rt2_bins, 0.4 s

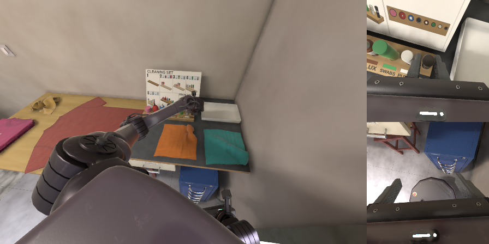R 243 26 46, 20 52 -83, 73 -65 -23, 110. L 669 400 64, 46 43 -78, 68 -73 0, 26. Base. Head 38 48. Camera 116 50 670, 52 41 -75, 62 -79 0

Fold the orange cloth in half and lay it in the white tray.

0 128 128 128 128 128 128 0 121 121 154 128 128 126 196 128 128 128 128 128
